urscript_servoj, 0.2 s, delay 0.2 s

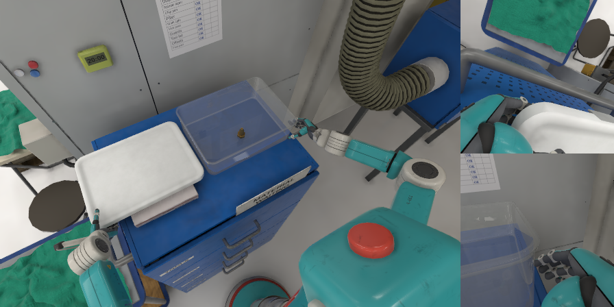R joints 58 85 -72 96 -144 17 -59, 413 -336 44, 63 53 -57, 64 -77 0, 51, tips 10 1 82, 14 61 83, 3 61 82, -8 61 80, -18 62 71. L joints 81 42 -81 45 -81 46 -25, 531 260 36, 92 -34 -21, 19 -7 98, 35, tips 10 -8 82, 14 -54 83, 3 -54 83, -8 -54 80, -19 -56 72. Torso joints 471. Camera 169 144 707, 38 -35 -86, -64 -77 3
servoj([1.0093, 1.4803, -1.2642, 1.6737, -2.5058, 0.2908, -1.0295]) # right
rq_move(51) # right
set_thumb([0.010, 0.001, 0.082]) # right
set_index([0.014, 0.061, 0.083]) # right
set_middle([0.003, 0.061, 0.082]) # right
set_ring([-0.008, 0.061, 0.080]) # right
set_little([-0.018, 0.062, 0.071]) # right
servoj([1.4161, 0.7326, -1.4179, 0.7859, -1.4106, 0.8052, -0.4304]) # left
rq_move(112) # left
set_thumb([0.010, -0.008, 0.082]) # left
set_index([0.014, -0.054, 0.083]) # left
set_middle([0.003, -0.054, 0.083]) # left
set_ring([-0.008, -0.054, 0.080]) # left
set_little([-0.019, -0.056, 0.072]) # left
set_torso([0.471])

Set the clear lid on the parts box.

set_thumb([0.010, 0.000, 0.082]) # right
set_ring([-0.008, 0.062, 0.080]) # right
rq_move(169) # left
set_thumb([0.010, -0.016, 0.082]) # left
set_index([0.014, -0.045, 0.083]) # left
set_middle([0.003, -0.045, 0.083]) # left
set_ring([-0.008, -0.046, 0.080]) # left
set_little([-0.019, -0.049, 0.072]) # left
